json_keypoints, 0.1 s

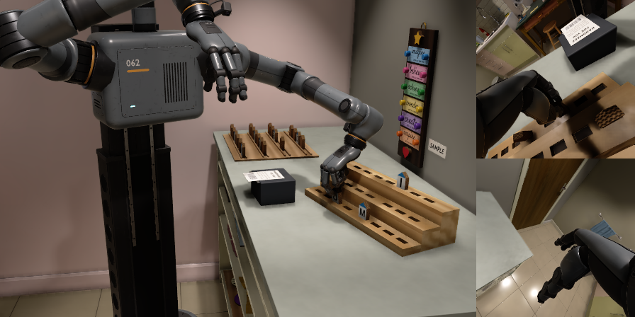R 505 -20 1240, 0 0 -100, 100 0 0, 96, tips 17 -13 122, 29 106 123, 6 107 125, -18 107 121. L 353 442 882, 0 11 -99, 14 98 11, 7, tips 17 -35 123, 25 -58 125, 6 -58 124, -13 -42 57. Base. Camera 1330 -488 1400, -81 50 -30, 52 85 -1
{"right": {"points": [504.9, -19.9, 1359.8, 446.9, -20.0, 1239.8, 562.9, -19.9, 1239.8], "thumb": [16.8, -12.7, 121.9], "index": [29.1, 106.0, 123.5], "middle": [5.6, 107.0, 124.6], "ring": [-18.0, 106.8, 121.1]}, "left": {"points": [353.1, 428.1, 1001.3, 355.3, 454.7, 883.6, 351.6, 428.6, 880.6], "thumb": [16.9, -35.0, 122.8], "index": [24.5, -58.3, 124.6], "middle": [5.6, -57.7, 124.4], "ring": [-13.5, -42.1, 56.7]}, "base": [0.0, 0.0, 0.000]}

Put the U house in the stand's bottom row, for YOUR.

{"right": {"points": [505.2, -20.4, 1359.6, 447.2, -20.5, 1239.6, 563.2, -20.5, 1239.6]}, "left": {"points": [351.6, 433.5, 1000.0, 354.5, 453.0, 881.2, 351.6, 433.2, 879.6], "thumb": [19.9, -58.1, 113.5], "index": [23.5, -45.1, 119.5], "middle": [5.6, -46.5, 119.1], "ring": [-13.4, -42.1, 56.6]}}
